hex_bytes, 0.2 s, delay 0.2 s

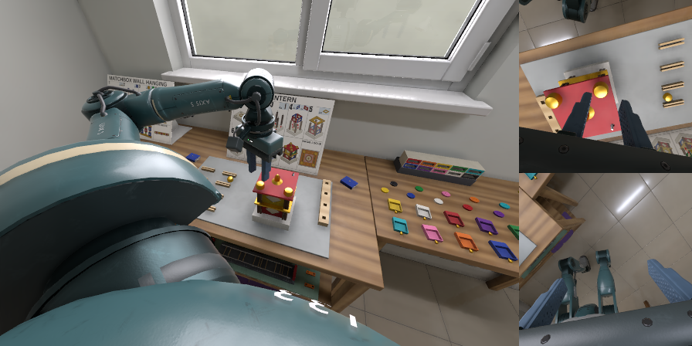R 386 148 -19, 0 100 0, 66 0 -75, 110. L -2 324 366, 0 100 0, -70 0 71, 38. Base. Head 48 42. Camera 530, 0 67 74, 100 0 0

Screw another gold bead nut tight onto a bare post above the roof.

80080080080080080000075B8EE8588048032E6A6E800800800800800
